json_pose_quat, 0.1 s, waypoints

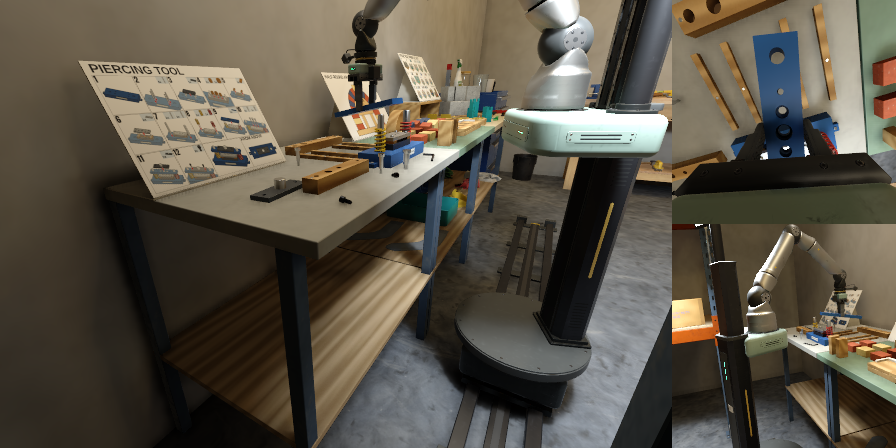R 548 -74 969, -2 0 -100, -56 -83 1, 52. Base. Camera 429 1035 1020, 18 -91 -38, -98 -19 -3
{"arm": {"position": [0.548, -0.074, 0.969], "rotation": [0.002, 0.956, -0.294, -0.009], "gripper": 0.052}, "base": [0.000, 0.000, 0.000]}

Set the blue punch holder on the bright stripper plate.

{"arm": {"position": [0.529, -0.058, 0.979], "rotation": [-0.014, 0.992, -0.123, -0.004], "gripper": 0.041}, "base": [0.000, -0.001, 0.000]}
